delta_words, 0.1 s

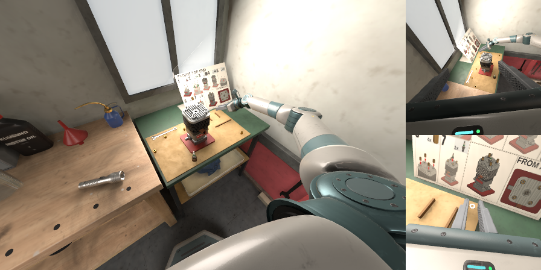R 118 604 842, -61 57 54, 66 0 75, 23. L -363 -8 230, 45 53 72, 85 1 -53, 128. Base. Head -24 47. Camera 642, 0 73 68, 100 0 0

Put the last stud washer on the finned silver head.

R left 1 down 2 away 2 L right 0 tipaway 0 B500500500
